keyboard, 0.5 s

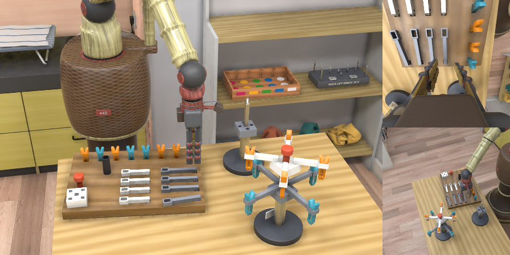R 3 956 1347, 1 100 0, -9 0 100, 46. Camera 1059, 0 54 84, 100 0 0

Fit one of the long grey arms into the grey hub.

> a5 f28 s3 e1 x18
